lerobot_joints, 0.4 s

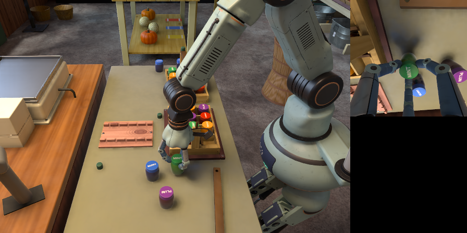R joints -14 21 118 -3 33 -37, 398 107 60, 0 1 -100, 60 80 1, 34, tips 0 -25 146, 22 13 146, -22 12 146. Torso joints 268. Base. Camera 436 700 715, -4 -78 -63, -100 4 1
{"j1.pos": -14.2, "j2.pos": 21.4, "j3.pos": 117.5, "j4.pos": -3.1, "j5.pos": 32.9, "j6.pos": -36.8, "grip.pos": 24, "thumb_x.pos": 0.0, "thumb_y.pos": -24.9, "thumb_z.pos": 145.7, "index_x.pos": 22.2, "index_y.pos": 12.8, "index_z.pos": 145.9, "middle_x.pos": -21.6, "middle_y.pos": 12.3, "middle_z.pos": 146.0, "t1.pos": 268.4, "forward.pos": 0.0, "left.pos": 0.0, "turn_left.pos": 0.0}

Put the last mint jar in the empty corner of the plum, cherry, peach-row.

{"j1.pos": -14.4, "j2.pos": 13.8, "j3.pos": 115.7, "j4.pos": -2.8, "j5.pos": 42.7, "j6.pos": -53.0, "grip.pos": 14, "thumb_x.pos": 0.0, "thumb_y.pos": -7.0, "thumb_z.pos": 137.5, "index_x.pos": -0.9, "index_y.pos": 0.0, "index_z.pos": 132.5, "middle_x.pos": 1.9, "middle_y.pos": -1.4, "middle_z.pos": 132.6, "t1.pos": 268.5, "forward.pos": 0.1, "left.pos": -0.1, "turn_left.pos": 0.0}
